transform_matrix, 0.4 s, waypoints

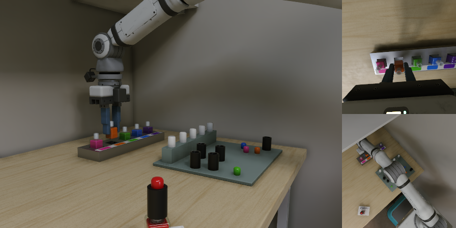R 787 -25 65, -1 0 -100, -4 -100 0, 27. Camera 239 583 225, 50 -85 -14, -86 -51 1
matrix: 0.999 -0.036 -0.013 0.787 -0.036 -0.999 0.000 -0.025 -0.013 0.001 -1.000 0.065; gripper: 0.027

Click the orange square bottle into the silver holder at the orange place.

matrix: 0.999 -0.037 -0.011 0.787 -0.037 -0.999 0.000 -0.025 -0.011 0.000 -1.000 0.063; gripper: 0.000
